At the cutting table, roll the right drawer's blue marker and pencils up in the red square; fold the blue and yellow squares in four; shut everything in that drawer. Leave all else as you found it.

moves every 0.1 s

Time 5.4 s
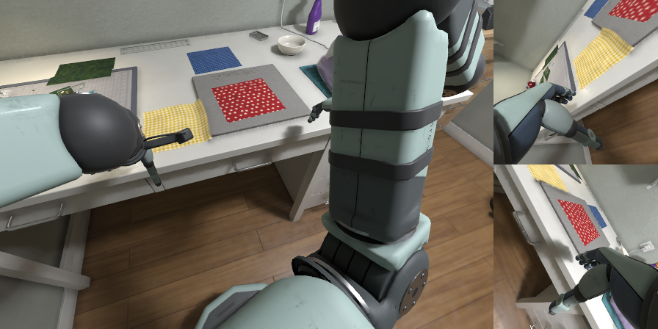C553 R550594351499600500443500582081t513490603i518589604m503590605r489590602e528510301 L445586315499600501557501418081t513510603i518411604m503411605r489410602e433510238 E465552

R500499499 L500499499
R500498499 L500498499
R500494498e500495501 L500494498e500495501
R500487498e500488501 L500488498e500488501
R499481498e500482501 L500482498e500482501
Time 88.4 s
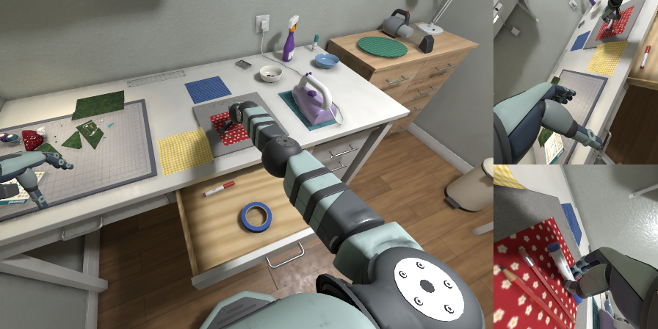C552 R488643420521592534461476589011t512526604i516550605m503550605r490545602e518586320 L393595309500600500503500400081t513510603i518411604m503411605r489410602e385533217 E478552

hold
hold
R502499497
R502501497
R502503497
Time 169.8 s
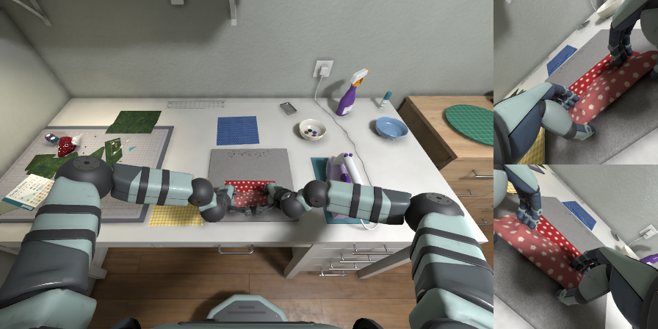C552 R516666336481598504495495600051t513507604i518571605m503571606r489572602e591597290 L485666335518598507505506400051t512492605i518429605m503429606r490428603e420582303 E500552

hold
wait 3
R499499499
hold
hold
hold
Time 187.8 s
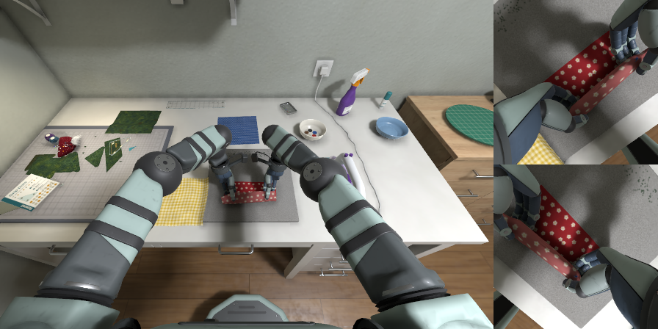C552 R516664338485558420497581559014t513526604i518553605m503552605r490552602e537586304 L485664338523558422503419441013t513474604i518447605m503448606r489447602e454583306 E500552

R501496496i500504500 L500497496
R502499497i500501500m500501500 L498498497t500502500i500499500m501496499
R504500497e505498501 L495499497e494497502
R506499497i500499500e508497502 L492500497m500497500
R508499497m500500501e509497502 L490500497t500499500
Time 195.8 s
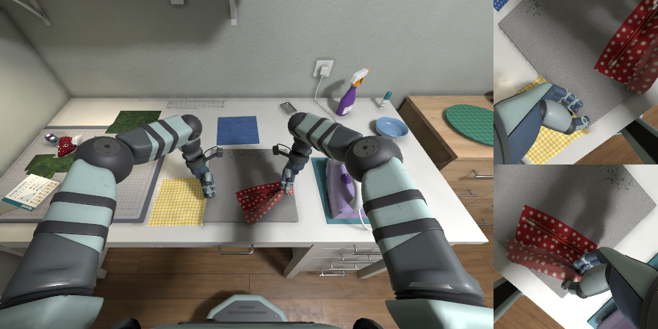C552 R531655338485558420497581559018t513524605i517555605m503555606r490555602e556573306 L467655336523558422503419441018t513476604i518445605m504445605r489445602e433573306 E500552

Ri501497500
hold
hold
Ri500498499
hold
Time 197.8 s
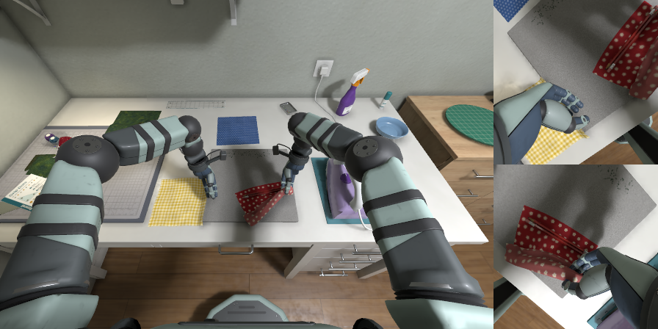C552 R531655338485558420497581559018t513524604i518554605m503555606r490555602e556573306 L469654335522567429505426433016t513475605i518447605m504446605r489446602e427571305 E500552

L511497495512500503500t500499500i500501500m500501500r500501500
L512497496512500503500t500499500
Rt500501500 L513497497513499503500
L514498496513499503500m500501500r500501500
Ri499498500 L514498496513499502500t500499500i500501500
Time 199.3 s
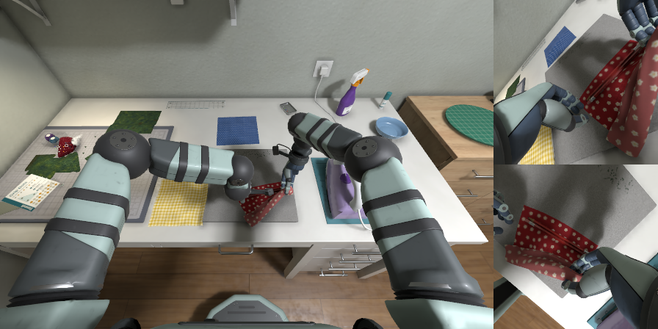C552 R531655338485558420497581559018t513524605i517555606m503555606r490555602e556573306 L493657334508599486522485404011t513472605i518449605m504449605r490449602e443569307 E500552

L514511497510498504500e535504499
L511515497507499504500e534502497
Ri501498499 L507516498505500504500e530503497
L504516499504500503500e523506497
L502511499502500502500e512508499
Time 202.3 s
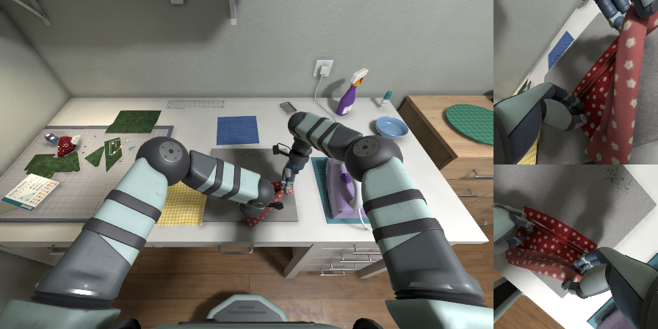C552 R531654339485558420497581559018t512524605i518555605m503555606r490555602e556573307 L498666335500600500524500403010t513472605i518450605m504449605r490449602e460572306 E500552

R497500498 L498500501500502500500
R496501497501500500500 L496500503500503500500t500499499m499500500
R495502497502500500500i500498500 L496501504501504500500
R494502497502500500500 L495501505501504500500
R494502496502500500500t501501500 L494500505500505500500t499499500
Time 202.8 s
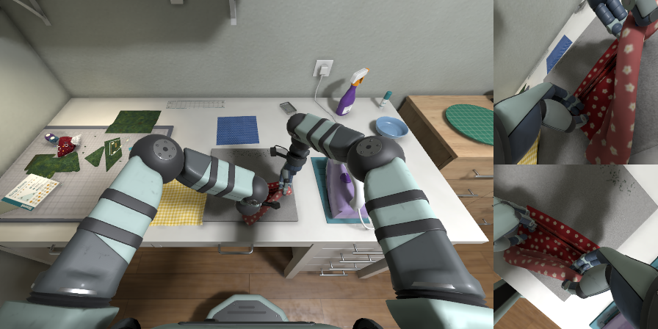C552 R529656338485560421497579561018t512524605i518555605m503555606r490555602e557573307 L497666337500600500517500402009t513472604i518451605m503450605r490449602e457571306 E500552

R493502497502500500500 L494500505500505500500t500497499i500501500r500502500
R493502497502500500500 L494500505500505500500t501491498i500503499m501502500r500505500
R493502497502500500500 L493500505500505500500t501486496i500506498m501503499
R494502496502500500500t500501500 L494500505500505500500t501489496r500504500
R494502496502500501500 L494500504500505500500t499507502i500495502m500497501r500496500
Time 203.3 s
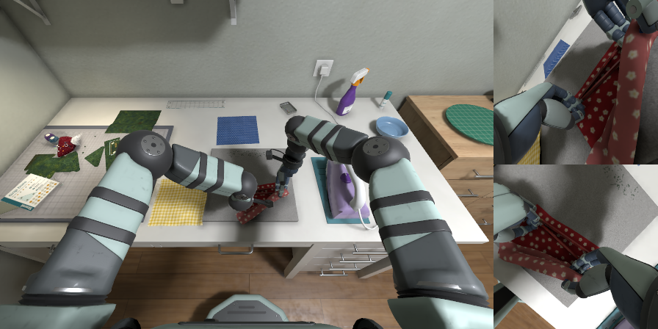C552 R526657337485562423497577563018t513524605i518554605m503555606r490555602e559573306 L494667340500600500508500400000t513463601i518454604m504453604r490454602e452569307 E500552

R494502496502500501500 L494499504500505500500m499495502
R495503496502500500500 L494499504500505500500i500493502
R494503496502500500500i500499500 L493500504500505499500
R493503496502500500500 L493500503500505499500i500495501m500498501
R494503496502500500500 L492501504501505500500
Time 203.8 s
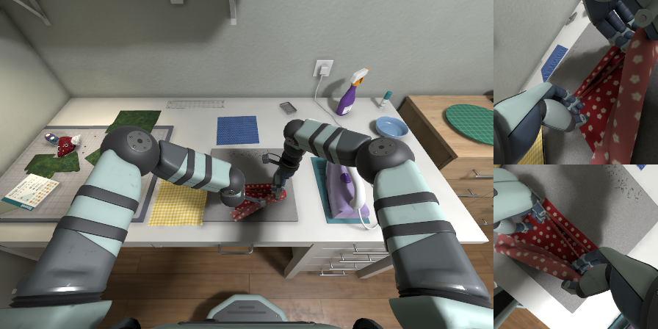C552 R523659336484565425496575566018t513524605i518554606m503555606r490555602e561574306 L491666342500600500500500400010t512472604i518449605m503449605r489449602e447567307 E500552

R494503496502500500500 L492501503501506500500
R494503496502500500500 L492500503500505500500
R494503496502500500500 L492501503499505500500
R495502496502500500500 L491501504500505500500
R495502496502500500500t499501499 L490501503500505500500
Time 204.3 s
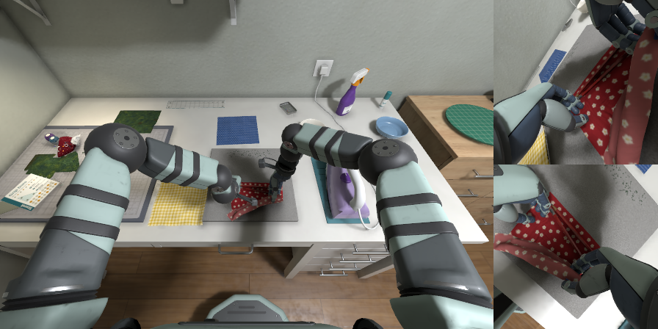C552 R520661335484567428496573569018t513524605i518554606m503555606r490555602e563574306 L488666344500600500490500401011t513472604i517448605m503449605r489449602e442565307 E500552

R494503496503500500500 L491501502500505500500
R494503496 L491501502500505500500
R495502497502500500500 L492501502500504501500i500499501
R496501497 L493501501500503501500
R498501497501500500500i500500499 L494501501500502500500
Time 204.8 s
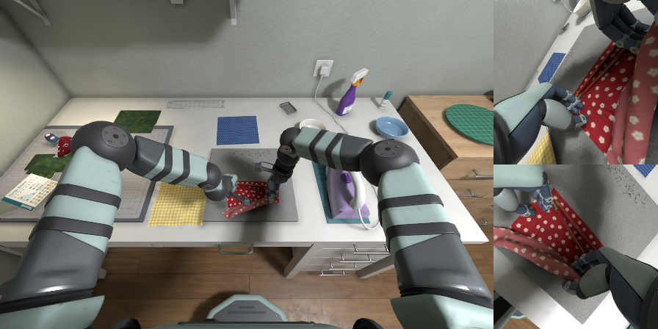C552 R517663333484570430496570571017t512524604i518554606m503555606r490555602e564575306 L484666346500600501481501402011t513472604i518448606m503448606r489449602e437564307 E500552

hold
Li500499500
Rt500500501
hold
Li501500500
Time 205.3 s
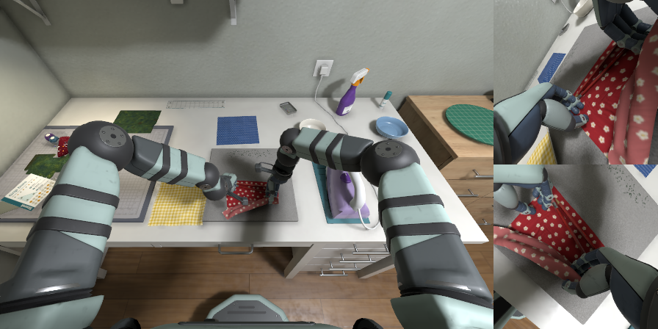C552 R517663333484570431496570571018t512524605i518555605m503555606r490555602e564575305 L483666346500600501481501402011t513472604i518449606m503449606r489449602e436564306 E500552

Ri500500501
R499499500 Lm500500499
L499501498
Li499500500
R500500499
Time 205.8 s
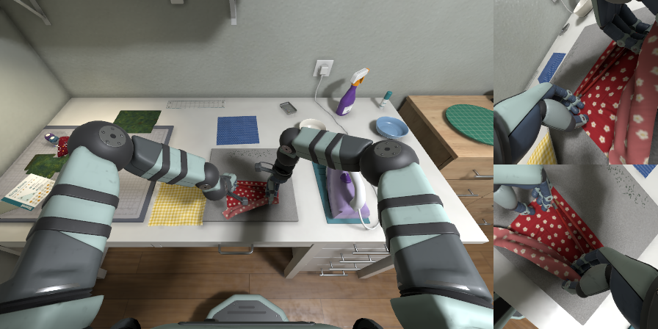C552 R517663334484570431496570571018t512524605i518555606m503555606r490555602e564575305 L483666346500600501481501402011t513472604i518449606m503449605r489449602e436564306 E500552

hold
Li499501499
hold
hold
Lm500501501
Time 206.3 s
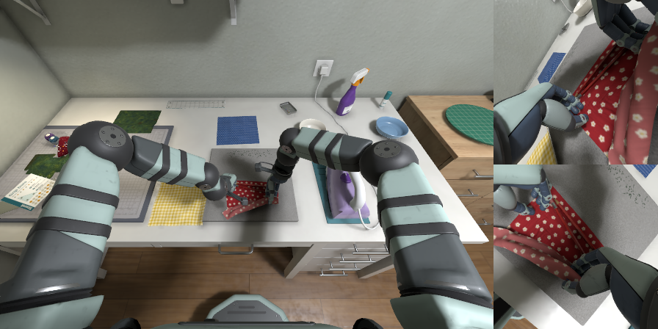C552 R517663334484570431496570571018t512524605i518555606m503555606r490555602e564575305 L483666346500600501481501402010t513472604i517450605m503449605r489449602e437564306 E500552

hold
Rt501498500i500501500m500501500r500501500
R500498499t501497500i500503500m500503500r500503500
Li501500501
hold
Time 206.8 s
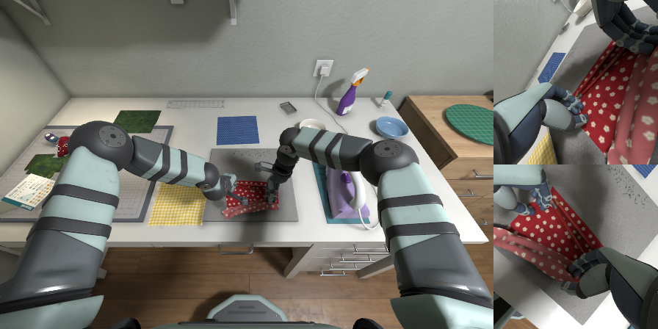C552 R517663334484570431496570571023t513522605i518558606m503557606r490557602e563575305 L483666346500600501481501402010t513472604i517450605m503450605r489449602e436564306 E500552

hold
hold
L500501498499501500500
Li500499500m500499500
R500499499t500499500m500501500r500501500
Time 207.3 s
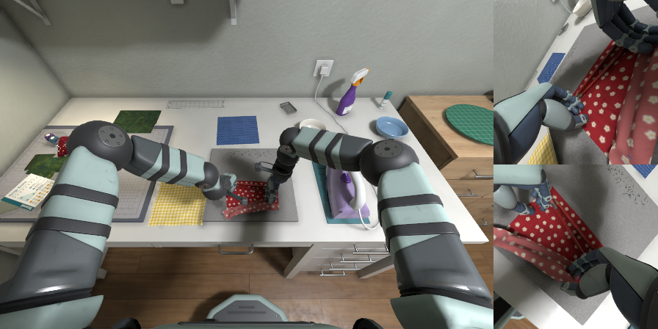C552 R517663334484570431496570571024t513521605i518558606m503558606r490558602e564575305 L483666346500600500480500402010t513472604i518450606m503450605r489449602e436564306 E500552

R500497499t500496500i500504500m500504500r500504500
R500496499503500500500t500499500i500501500m500501500r500501500
R500496500508500500500t500496500i500503500m500503500r500504500 Li500499500
R500496501511500500500t500494500i500505500m500506500r500506500
R500497502
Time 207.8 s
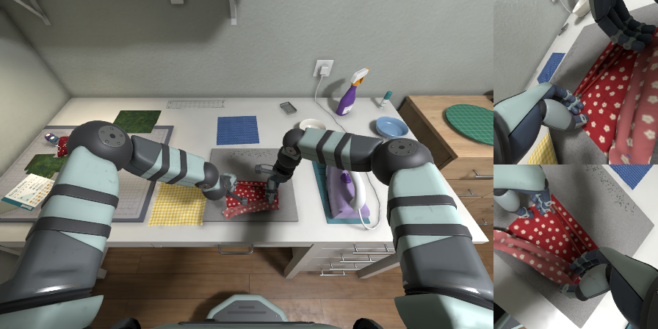C552 R517661335484577439496562579034t513516605i518563606m503563606r490564602e568573305 L483666346500600500480500402010t513472604i518449605m503449605r489449602e436564306 E500552

R500498503504500500500
R500498504507500500500
R500496503510500501500
R501494502513500501500
R500491502514500500500
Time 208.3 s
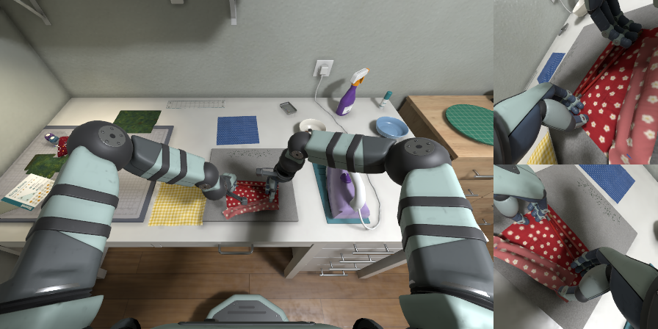C552 R518660337484585450495550586039t513514605i518565606m503566606r489566602e573571303 L483666346500600500480500402010t513472604i518449605m503449605r489449602e436564306 E500552

R500488502514500500500
R499486502514500501500e514497495
R500486502513500501500 Li499500500
R500489501510500501500
R500494500505500500500
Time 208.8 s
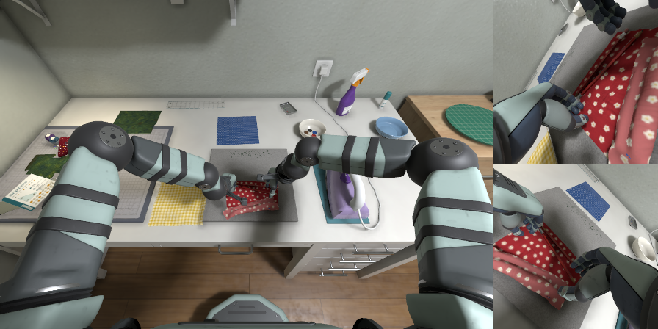C552 R517654339482594472495528596039t513514605i518565606m503566606r489566602e580569301 L483667346500600500480500402010t512472604i517449605m503449605r489449602e436564306 E500552

Li501500500
hold
R499500499500500500500
R500500500m500499500r500499500 L500498498t500502500i500499500m500498500r500499500
R500500502 L500494498i500498500
R500500504499501500500t500502500i500498500m500497500r500497500 L501489499500499500500t500502500i500498500m500498500r500498500
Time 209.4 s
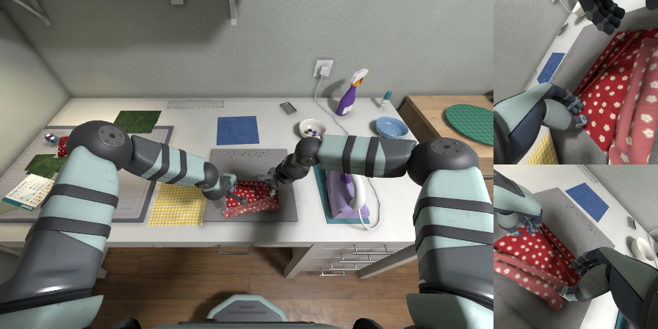C552 R517654340482594472495527596039t513513605i518565606m503565606r490566602e580568300 L483666346500600500480500402012t512473604i518449605m503448605r489448602e436563306 E500552

R501500506498501500500r500498500 L500488500498498499500
R501500507497501500500t500504500i500496500m500497500 L500489501496497498500t500501500i500499500m500499500r500498500
R501501508497502500500t500505499i500496499m500498499r500498500 L501491503494496498500i500499500
R501503509497502500500t500501500r500500501 L502491505493496497500t500501500i500499500m500499500r500498500
R501504509497501500500t500501500m500499500r500496500 L503492507493496497500i500499500r500499500
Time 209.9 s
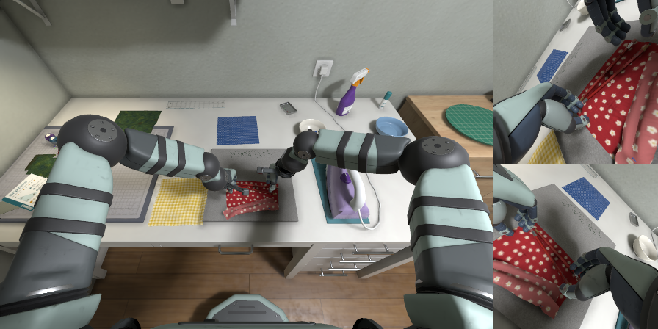C552 R518655344482593469498532595031t513518605i518561605m503562605r490563602e577569302 L484661347503600493485493401015t512474604i518447605m503447605r489446602e435560306 E500552

R501504508498501500500t500505499i500497500m500498500r500494500 L503494508493496497500t500502500i500499500m500499500r500499500
R501503507498502500500t500501500i500501501m500500501r500499500 L504495507493496497500i500499500m500499500
R501503507497502500500t500504500i500498500m500497500r500498500 L504496507493496497500i500498500m500499500r500499500
R501504507t500499500i499500500m500499500r500497500 L503497508493495497500m500499500
R501505507499500500500t500506499i500496499m500498499 L503498508493495497500i500499500
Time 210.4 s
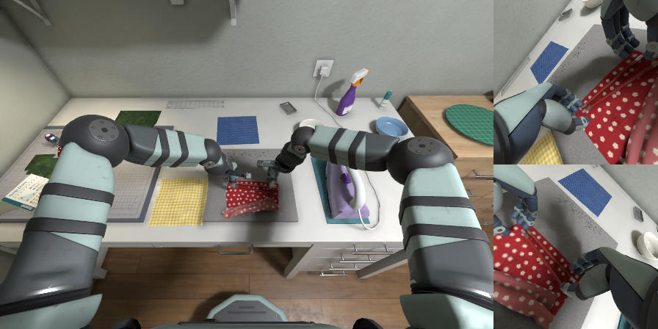C552 R519657349481591464500537593026t513521605i518559605m503559605r490559602e573571303 L486659352510597479493480402019t512476604i518445605m503445605r489445602e437561306 E500552

R502506507t500502500i500498500m500498500r500498500 L504499507492496497500
R501507506t500502500i500499500m500499500r500499500 L504501507492496497500
R501508504500500500500t500507498i500496499m500497499 L505503507493496497500
R500508501t499500500i500499500m500498500 L504505506493497498500
R500507499t500502500i500499500m500499500 L502507503494497498500
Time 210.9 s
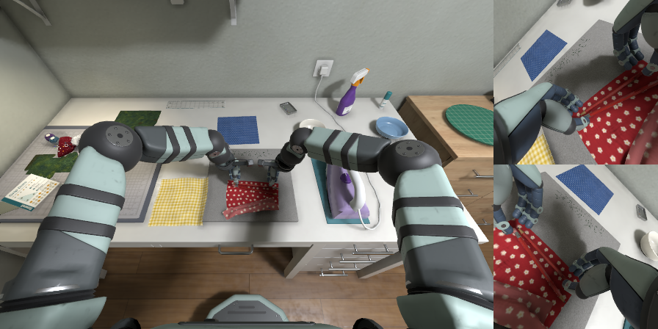C552 R519661352481591463500537593017t513526603i518555604m503557605r490556602e571573304 L488660355517593466499466406019t512476604i518444605m503445605r489444602e441565307 E500552

R500507499t500496501i500502501m500501501 L501508501496498498500
R500505499t501500500i500501500m500500501 L500510499498499499500
R499504499t500498500i500500501m500499500 L499510499
Ri500499500
hold
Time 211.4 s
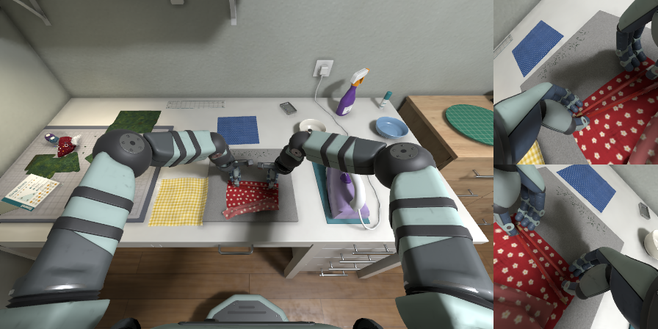C552 R519664352481591463500537593020t513524604i518556606m503556605r490556602e570575304 L489665356519591463500462407019t512476604i518444605m503445605r489444602e443569307 E500552

hold
R500499497 L500499497
L500499496
R500499496 L500499494
R500499495 L499499493
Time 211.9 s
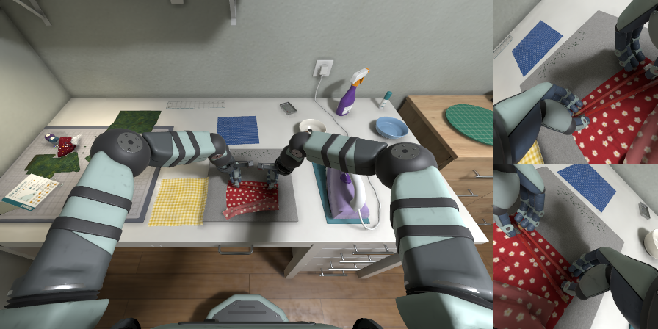C552 R519664351481591463500537593020t513523604i518555605m503556605r490556602e571575304 L489665354519591463500463407019t512476604i518444605m503445605r489444602e442569307 E500552

R500499494 L499499492
R500499494 L499499492
R500499494 L500499492
R500499494 L500500492
R500499494 L500500491
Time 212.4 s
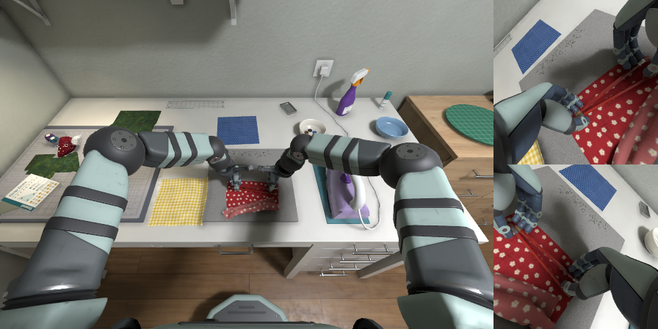C552 R519664349481591463500537593020t513523604i518555605m503556605r490556602e572575303 L489665351519591463500463407019t512476604i518444605m503445605r489444602e440567307 E500552

R500499494 L500499491
R499499494 L500499492
R500499495 L499499493e497502500
R500500496 L499499495e497503500
R500500496 L499500496e499502500
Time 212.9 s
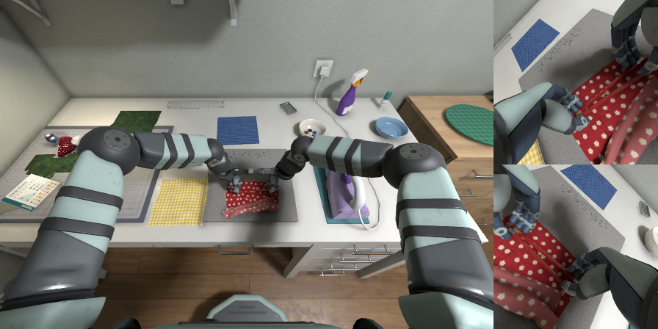C552 R519664347481591463500537593020t513523604i518555605m503556605r490556602e573574303 L489665348519591463500463407019t512476604i518444605m503445605r489444602e438567307 E500552

L500500496e500502500
hold
hold
hold
hold
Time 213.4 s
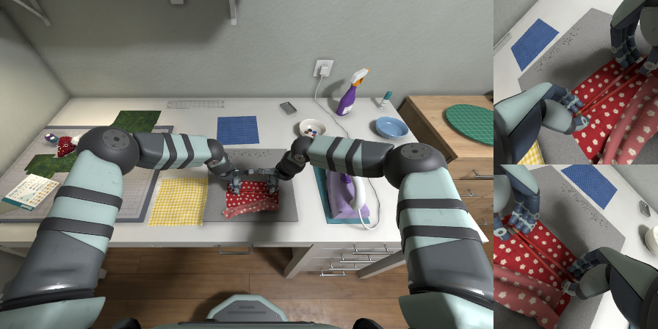C552 R519664346481591463500537593020t513523604i518555605m503556605r490556602e574574303 L489664347519591463500463407019t512476604i518444605m503445605r489444602e438567307 E500552

hold
R499499498 L499499498
R498499497 L498499496
R498499495 L498499493
R498499494 L498499492
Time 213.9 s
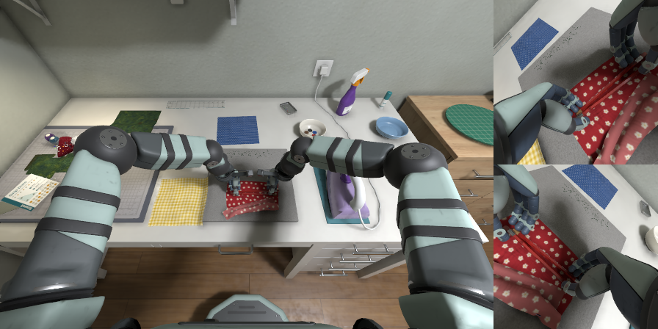C552 R519664345481591463500537593020t513523604i518555605m503556605r490556602e574574303 L488664346519591463500463407019t512476604i518444605m503445605r489444602e437567306 E500552

R498499494 L497499491
R497499494 L497499490
R497499494 L497500490
R497499493e500504500 L497500490
R497500493 L497500490
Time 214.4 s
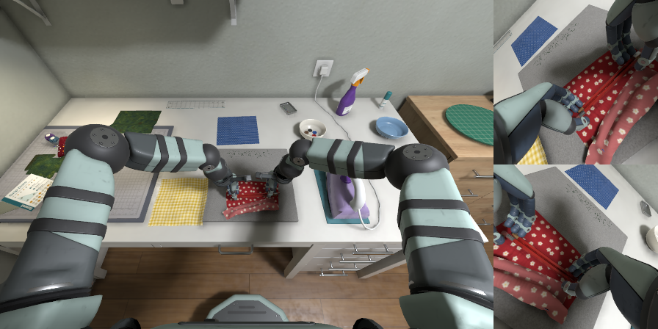C552 R517664342481591463500537593020t513523604i518555605m503556605r490556602e575575303 L487665341519591463500463407019t512476604i518444605m503445605r489444602e434566306 E500552

R497500493 L497499490
R498499494 L498499490
R498499495 L498499492
R498499496 L498500493
R498500496 L498500495
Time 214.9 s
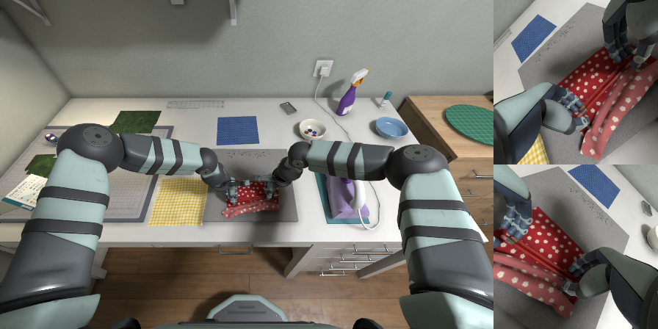C552 R516664340481591463500537593020t513523604i518555605m503556605r490556602e575575303 L486665337519591463500463407019t512476604i518444605m503445605r489444602e432565306 E500552

hold
R500499498
L500499499
hold
hold
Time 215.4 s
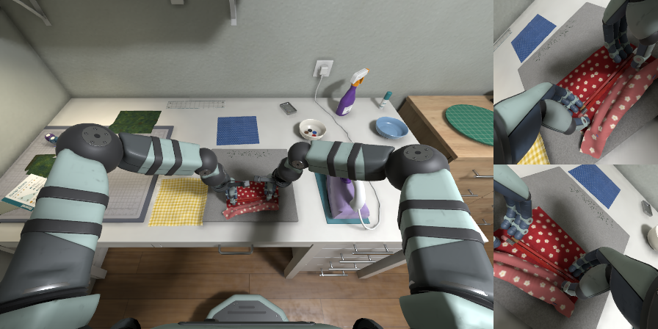C552 R516664340481591463500537593020t513523604i518555605m503556605r490556602e575575302 L486665337519591463500463407019t512476604i518444605m503445605r489444602e432565306 E500552

hold
hold
hold
R502499500
R504499502
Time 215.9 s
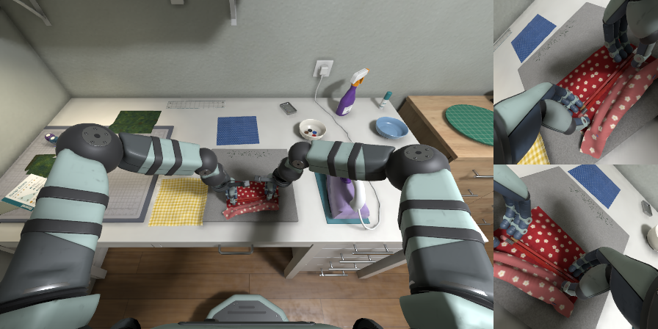C552 R517664340481591463500537593020t513523604i518555605m503556605r490556602e575575302 L486665337519591463500463407019t512476604i518444605m503445605r489444602e432565306 E500552

R507499504
R509499504
R511499503
R513499501
R514499500
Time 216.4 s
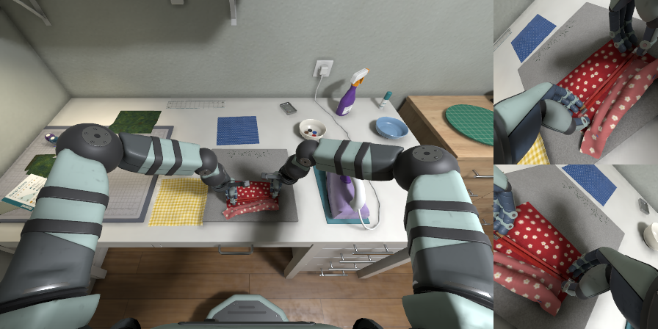C552 R522664342481591463500537593020t513523604i518555605m503556605r490556602e578574301 L486665337519591463500463407019t512476604i518444605m503445605r489444602e432565306 E500552

R514499499
R514499498
R514499498
R513499499
R512500498
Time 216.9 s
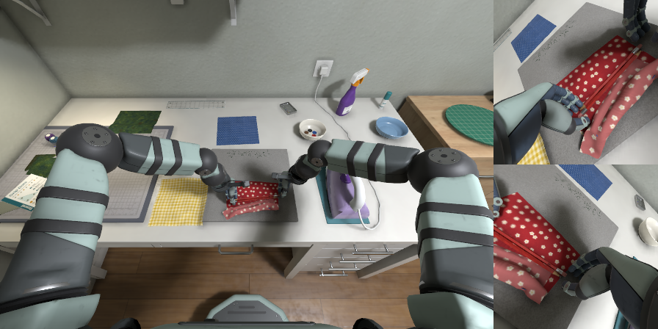C552 R530664342481591463500537593020t513523604i518555605m503556605r490556602e583573299 L486665337519591463500463407019t512476604i518444605m503445605r489444602e432565306 E500552

R509500494
R507500491
R501500491
R496500493
R491500496
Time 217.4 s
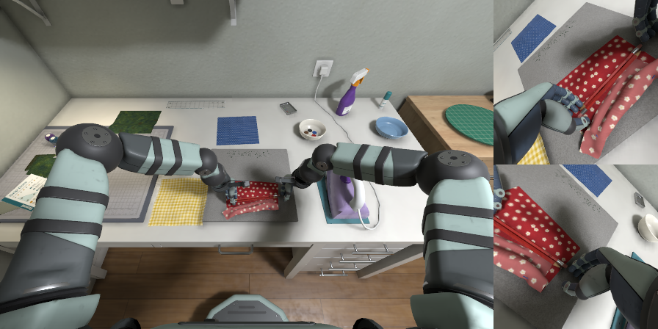C552 R531665339481591463500537593020t513523604i518555605m503556605r490556602e586573298 L486665337519591463500463407019t512476604i518444605m503445605r489444602e431565306 E500552

R489500498e492504504
R490499499e494505503
R493499499
R496499498
hold
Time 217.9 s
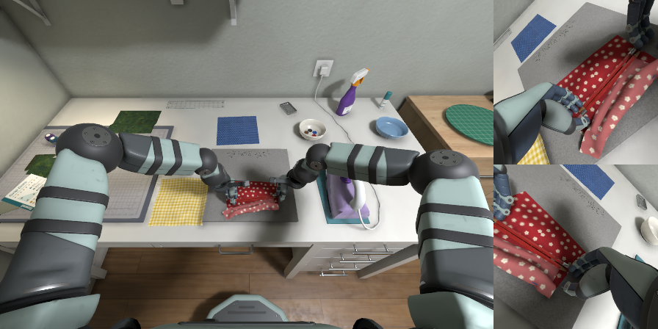C552 R527664339481591463500537593020t513523604i517555605m503556605r490556602e584574299 L486665337519591463500463407019t512476604i518444605m503445605r489444602e432565306 E500552

hold
hold
R498500500
R496500499
R494500499
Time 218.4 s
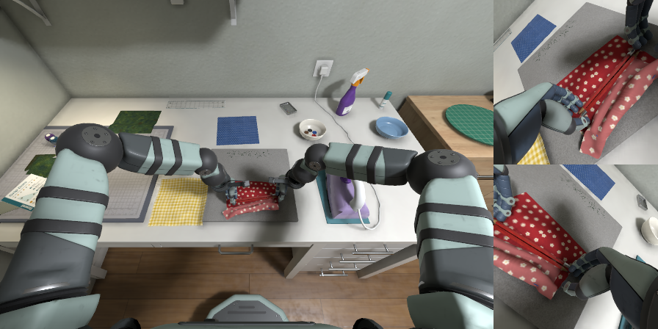C552 R527665339481591463500537593020t513523604i517555605m503556605r490556602e583574299 L486665337519591463500463407019t512476604i518444605m503445605r489444602e432565306 E500552

R494500499i500501500
hold
hold
hold
R501493499t500499500i500502500m500501500r500501500 L499493499t500502500i500499500m500499500r500498500
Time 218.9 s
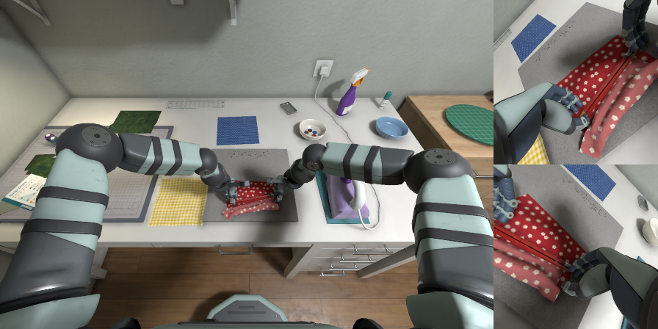C552 R525665339481591463500537593020t513523604i518555605m503556605r490556602e582574299 L486665337519591463500463407019t512476604i518444605m503445605r489444602e432565306 E500552

R501487500t500497500i500503500m500502500r500503500 L497487500i500498500m500498500
R501486500502500500500 L497487499502499500500t500503500m500497500r500497500
R500490498504499500500i500502500m500502500 L498490497504498500500m500498500
R497493496506498501500t500498500m500502500r500502500 L499492495506498500500t501503500i500498500m500497500r500498500
R494495494508497501500t500498500i500502500m500503500r500502500 L500495492508497500500m500499500
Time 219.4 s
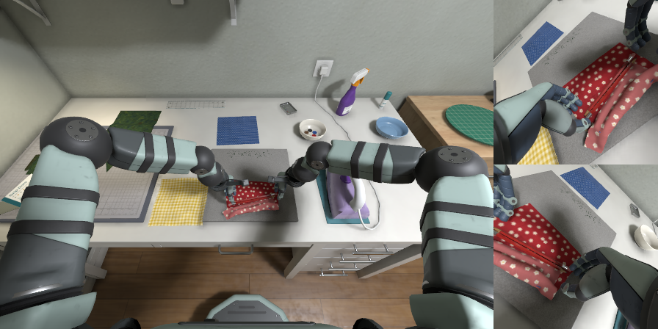C552 R525659338480593469498531595026t513520604i518559605m503559605r490560602e585571298 L485659336520593470502469405026t512480604i518442605m503441605r489441602e430560305 E500552

R491497492509497501500r500502500 L501497490509496500500t500503500i500497500m500498500r500498500
R489497491510497501500t500498500i500502500m500502500r500502500 L501497488510496499500
R488498489510497502500t500498500i500502500m500502500r500502500 L501498487510497499500t500502500i500497500m500497500r500497500
R488498489509496502500t500498500i500502500r500502500 L500498486509497500500m500498500r500498500
R490499489509496501500t500497500i500502500m500502500r500502500 L501499486509496500500t500502500i500498500m500497500r500497500e505505502
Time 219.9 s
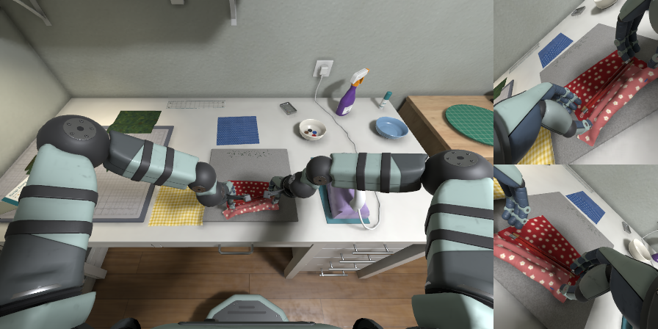C552 R520658335479596483492516598031t512517604i518562605m503562605r489562602e588572297 L486658332522597486508484402031t513482604i518438605m503439605r489438602e429559305 E500552

R491499490509497501500i500502500 L501500487509496500500r500499500
R493500491509497501500r500501500 L501501489509497500500t500502500i500499500r500498500
R495502492510497501500m500501500 L501502490510497501500r500499500
R497505492509498502500e509514494 L502505491509497502500
R498507493508498501500 L502507493508498501500
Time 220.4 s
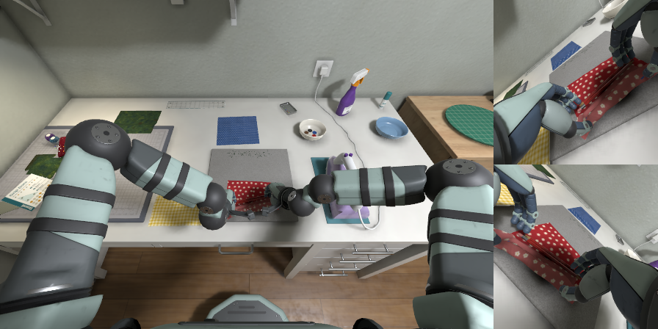C552 R516660331478597498487499599035t512515604i518563605m503563605r489564602e590576295 L486659327522598504514501401035t512484604i518437605m503437605r489436602e436563306 E500552

R499506494507498501500 L502506495506498501500
R499505496505499501500 L501505495505499501500
R499502497
hold
R499499499
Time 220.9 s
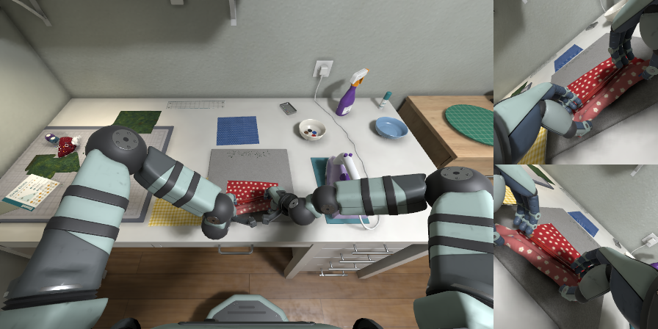C552 R516662330476597505485492599036t512515604i518563605m503564605r489564602e592580294 L487662326521597512515509401035t512484604i518437605m503437605r489436602e441567307 E500552

hold
R500500499 L499500499
R500502499 L499502498
R500505499 L500505498
R499507499 L500507498
R499507499 L500507498
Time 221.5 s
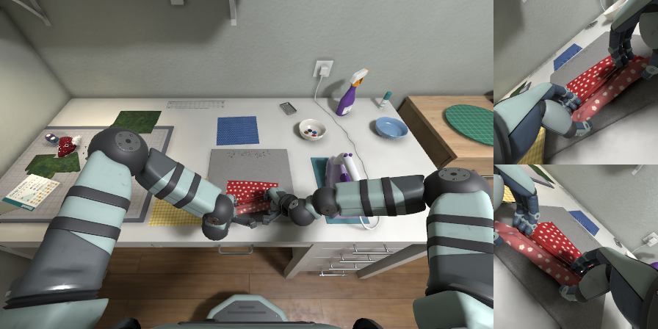C552 R516664330476597505485492599036t512515604i518563605m503564605r489564602e592581294 L487664326521597512515509401035t512484604i518437605m503437605r489436602e441568307 E500552

R499507499 L499506498
R499506499 L499505498
L500503498
L500501498
hold
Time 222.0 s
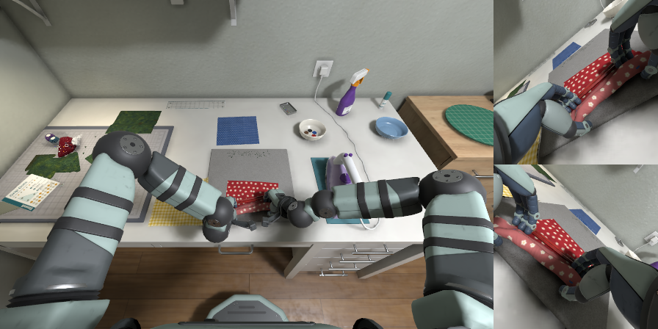C552 R516666330476597505485492599036t512515604i518563605m503564605r489564602e591582294 L487666325521597512515509401035t512484604i518437605m503437605r489436602e442570307 E500552

hold
Rt500503500i500497500m500497500r500496500 Lt500497500i500503500m500504500r500504500
Rt500505500i500495500m500495500r500495500 Lt500495500i500505500m500505500r500505500
Rm500495500r500495500 Lm500505500r500505500
Ri500495500m500495500r500495500 Lt500496500i500505500m500505500r500505500
Rt500503500i500496500m500495500r500495500 Lt500497500i500505500m500505500r500505500
